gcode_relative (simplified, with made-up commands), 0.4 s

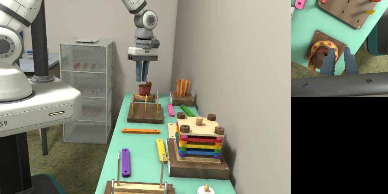R 139 468 786, 3 -5 -100, -8 -100 5, 15. Camera 932 -148 1040, -74 60 -31, 61 79 5

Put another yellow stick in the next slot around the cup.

G91 G1 X44.7 Y-56.6 Z-11.4 A2.7 B1.3 C-28.0 S15.4
